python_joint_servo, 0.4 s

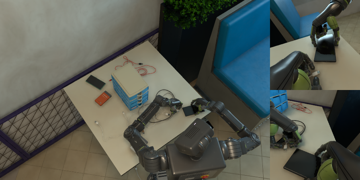R joints 18 45 -25 117 -130 64 -141, 451 -167 14, -5 42 -91, 99 13 1, 46, tips 18 4 124, 15 86 125, 7 45 63, -10 43 56, -22 42 51. L joints 49 18 -57 86 71 -65 1, 459 -50 -4, -30 -21 -93, -57 82 0, 11, tips 18 -28 106, 17 -66 107, 7 -43 74, -10 -40 66, -21 -39 59. Torso joints 311. Base. Camera -373 341 1812, 50 -5 -86, -15 -99 -2
right.servo_j([0.308, 0.785, -0.428, 2.050, -2.271, 1.112, -2.465])
right.gripper.move(0.046)
right.move_thumb(0.018, 0.004, 0.124)
right.move_index(0.015, 0.086, 0.125)
right.move_middle(0.007, 0.045, 0.063)
right.move_ring(-0.010, 0.043, 0.056)
right.move_little(-0.022, 0.042, 0.051)
left.servo_j([0.859, 0.318, -0.991, 1.495, 1.240, -1.133, 0.009])
left.gripper.move(0.011)
left.move_thumb(0.018, -0.028, 0.106)
left.move_index(0.017, -0.066, 0.107)
left.move_middle(0.007, -0.043, 0.074)
left.move_ring(-0.010, -0.040, 0.066)
left.move_little(-0.021, -0.039, 0.059)
torso.move(0.311)
base.move(0.000, 0.000, 0.000)

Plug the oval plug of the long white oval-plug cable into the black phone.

right.servo_j([0.300, 0.783, -0.431, 2.049, -2.277, 1.103, -2.468])
right.gripper.move(0.031)
right.move_thumb(0.016, 0.017, 0.124)
right.move_index(0.016, 0.073, 0.125)
right.move_middle(0.007, 0.044, 0.063)
right.move_ring(-0.011, 0.043, 0.056)
right.move_little(-0.021, 0.041, 0.052)
left.servo_j([0.856, 0.317, -0.992, 1.479, 1.249, -1.136, -0.001])
left.gripper.move(0.010)
left.move_thumb(0.018, -0.029, 0.107)
left.move_index(0.017, -0.064, 0.108)
left.move_middle(0.007, -0.044, 0.075)
left.move_ring(-0.010, -0.041, 0.066)
